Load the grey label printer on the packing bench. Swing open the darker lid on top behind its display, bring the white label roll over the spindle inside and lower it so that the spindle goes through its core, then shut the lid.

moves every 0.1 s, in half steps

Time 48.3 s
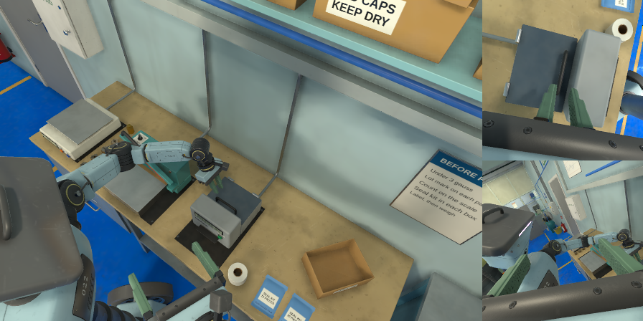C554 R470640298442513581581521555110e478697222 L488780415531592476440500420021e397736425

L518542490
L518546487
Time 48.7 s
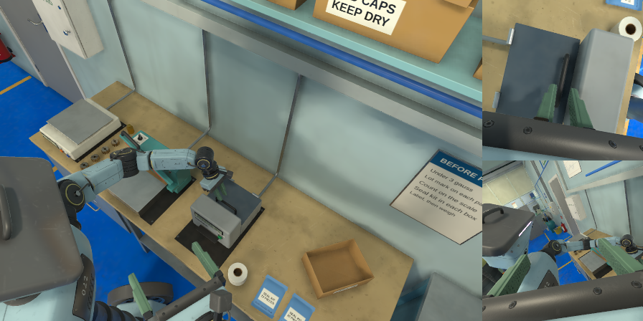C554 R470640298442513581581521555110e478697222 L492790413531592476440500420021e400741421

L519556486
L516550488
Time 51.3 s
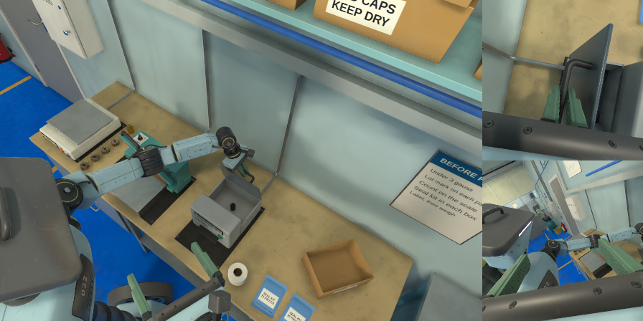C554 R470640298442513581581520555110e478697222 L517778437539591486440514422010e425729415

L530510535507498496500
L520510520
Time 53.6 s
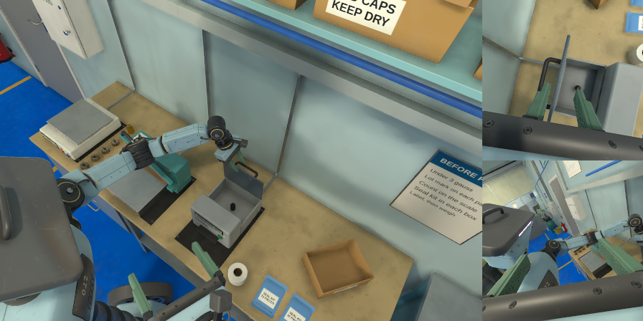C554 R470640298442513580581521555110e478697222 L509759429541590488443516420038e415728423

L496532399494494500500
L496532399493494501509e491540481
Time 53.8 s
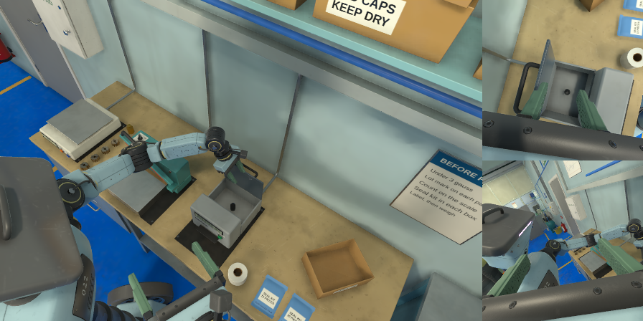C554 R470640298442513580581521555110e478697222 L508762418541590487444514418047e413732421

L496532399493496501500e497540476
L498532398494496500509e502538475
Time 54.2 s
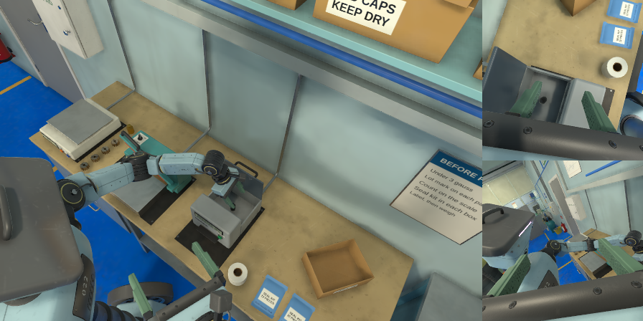C554 R470640298442513580581521555110e478697222 L507769396542590485447510416065e413741416

L496532399496496501500
L496532399494496500509
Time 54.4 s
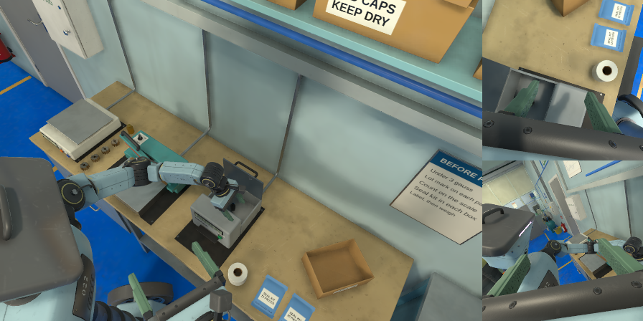C554 R470640298442513580581521555110e478697222 L506772385542590484449509415074e414744413

L496532399494496500500
L495536400494494500509
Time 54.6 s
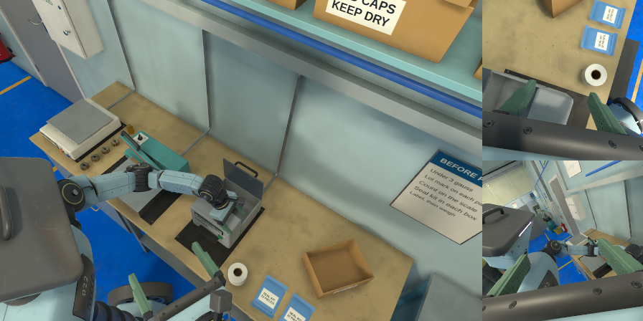C554 R470640298442513580581521555110e478697222 L506776374542589483450507414083e415748409

L496542402494494500500e508540448
L496550408494496500506e505540445
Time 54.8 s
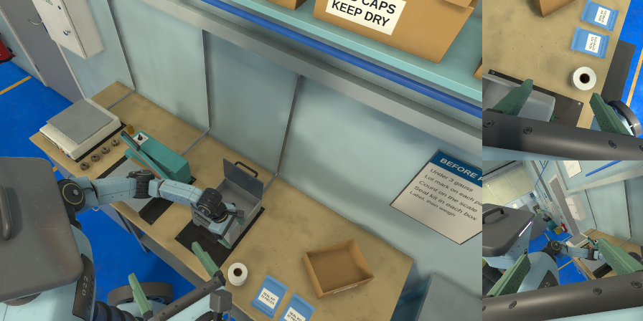C554 R470640298442513580581521555110e478697222 L505780364543588482452505412092e416752403

L495562416496496501500
L496572429494494500500
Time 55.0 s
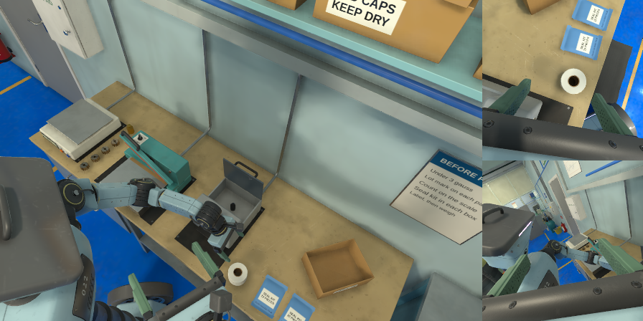C554 R470640298442513580581520555110e478697222 L505786354543588481453503412098e416756397

L498580449494494500500
L498578467494496500500
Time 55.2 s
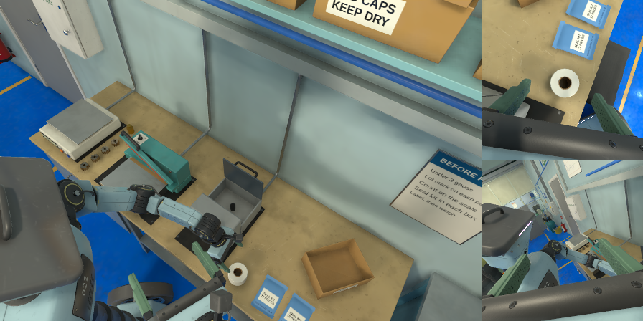C554 R470640298442513580581520555110e478697222 L504795348543588480456501410098e415759393

L498560486
L499538496497498500503
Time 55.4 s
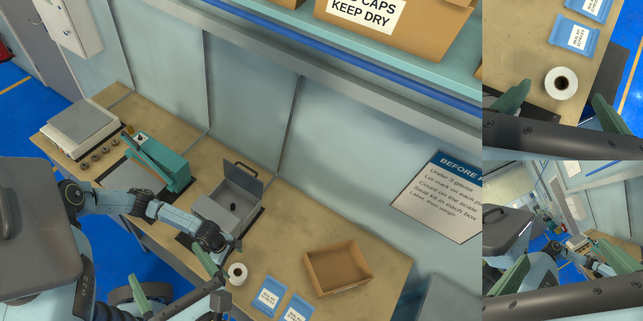C554 R470640298442513581581521555110e478697222 L504802346544588479456500410098e413761391

L500516500
hold
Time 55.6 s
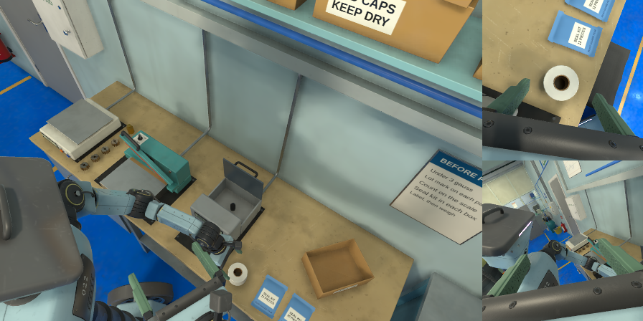C554 R470640298442513581581521555110e478697222 L504804346544587479457499410101e413761390

hold
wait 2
L503510497
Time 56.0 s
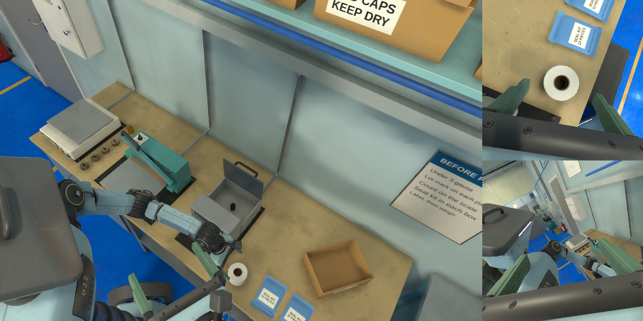C554 R470640298442513581581521555110e478697222 L504804346544587479457499410101e413761390

L507524496
L513540491
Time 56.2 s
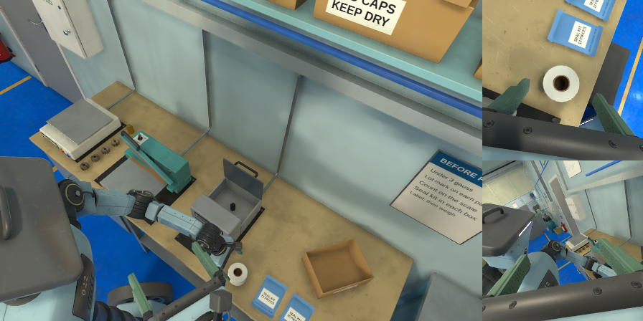C554 R470640298442513581581521555110e478697222 L505807346544587479457499410101e413762389

L518550490
L516554491
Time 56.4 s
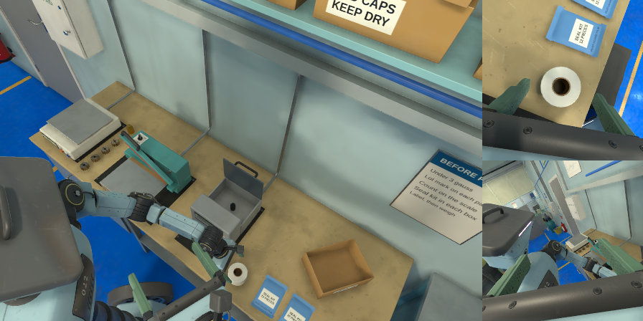C554 R470640298442513581581521555110e478697222 L507812345544587479457499410101e414762387

L512552492
L510550494
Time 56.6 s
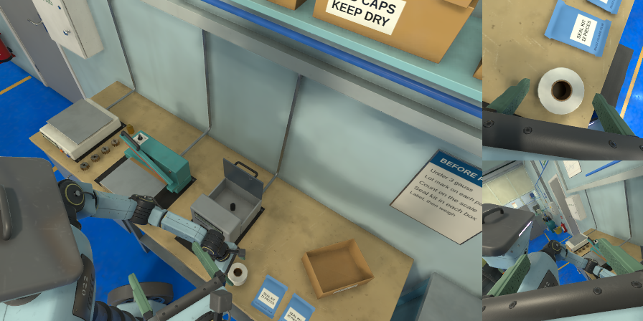C554 R470640298442513581581521555110e478697222 L508818344544587479457499410101e415763384

L512548495
L510540496
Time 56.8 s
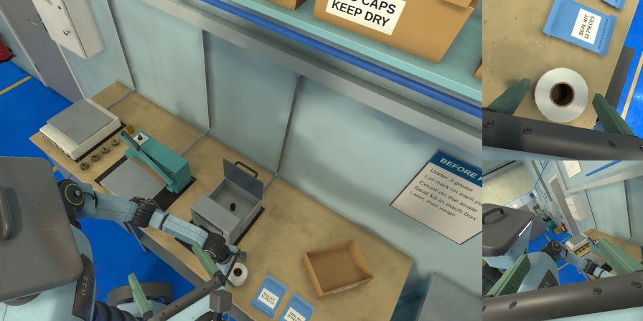C554 R470640298442513581581521555110e478697222 L510823343544587479457499410101e417763382

L505528496
L502514499
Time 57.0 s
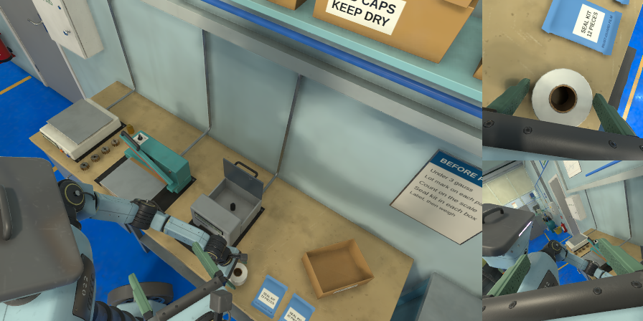C554 R470640298442513581581521555110e478697222 L510826343544587479457499410101e418763380

L500504500
L500500500
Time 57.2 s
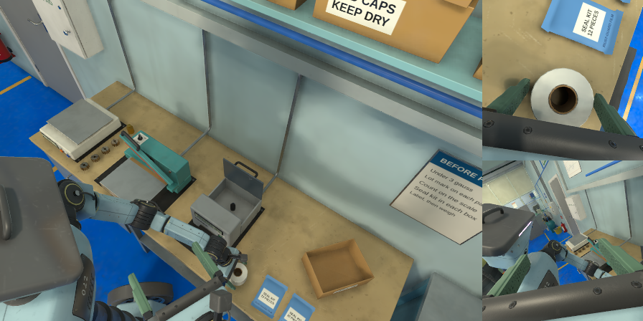C554 R470640298442513581581520555110e478697222 L510827343544587479457499410101e418763380

L500500500501500502467
hold
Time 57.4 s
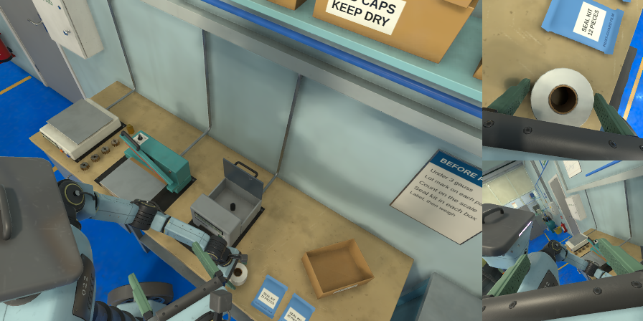C554 R470640298442513581581521555110e478697222 L510827343543588479457500410093e418763380

L500500500500500500500
hold
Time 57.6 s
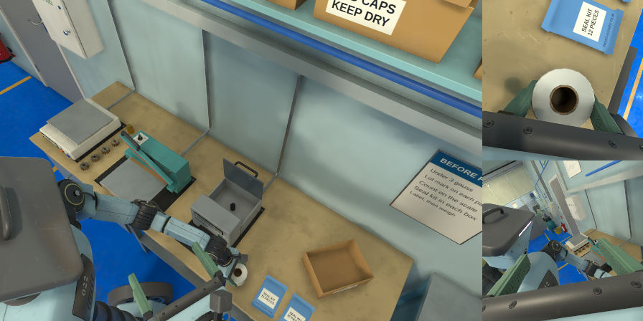C554 R470640298442513581581521555110e478697222 L510827343543588479457500410075e418763380

hold
hold
L500500500500500500492
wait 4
L500488500
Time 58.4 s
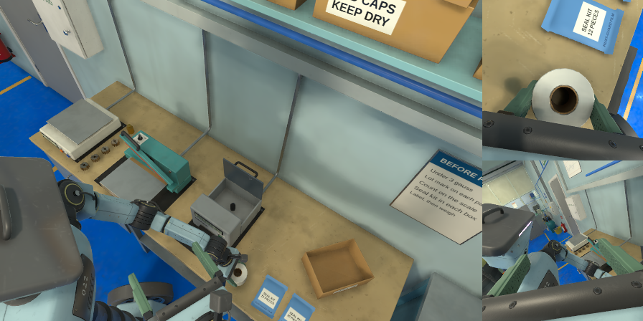C554 R470640298442513581581521555110e478697222 L510827343543588479457500410075e418763380

L500470500
L501442504
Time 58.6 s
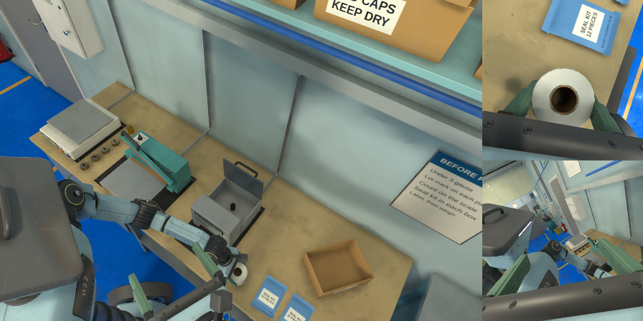C554 R470640298442513581581521555110e478697222 L510824343543588479457500410075e418763381

L501420510e497494524
L501406523
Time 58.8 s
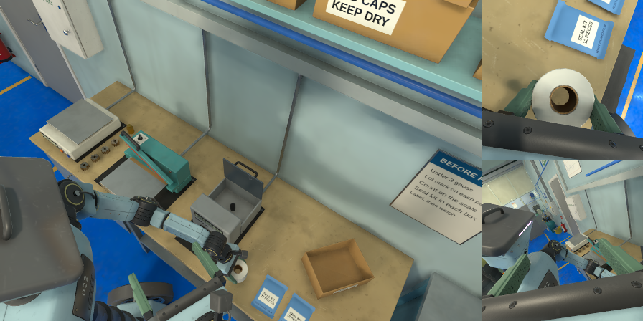C554 R470640298442513581581521555110e478697222 L510816344544588479457500410075e417762384

L498402531500502500500
L499400538
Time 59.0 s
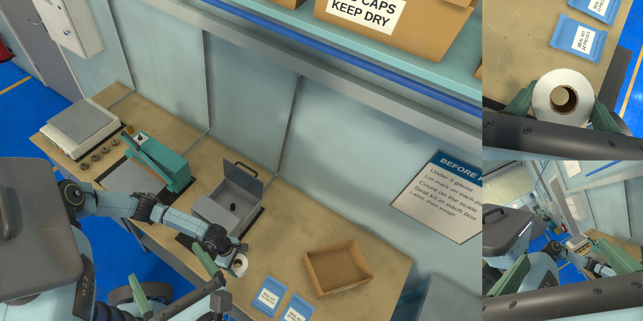C554 R470640298442513581581521555110e478697222 L510806347543588479457500410075e417760388

L499400541499502498500
L497406548
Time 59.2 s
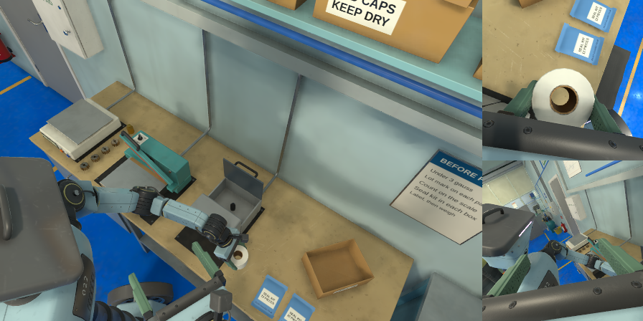C554 R470640298442513581581521555110e478697222 L510795351544587478456500410075e418758393

L496412559500502500500
L495426573
